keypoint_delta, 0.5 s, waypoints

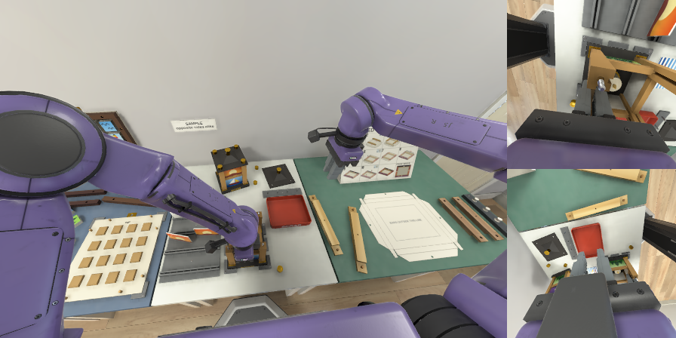R 242 398 350, 0 100 0, 9 0 -100, 22. L -28 596 171, 0 100 0, -9 0 100, 10. Base. Camera 700, 0 74 67, 100 0 0

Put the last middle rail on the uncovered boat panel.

R500500500 L500508500502499490500500510 B500500500
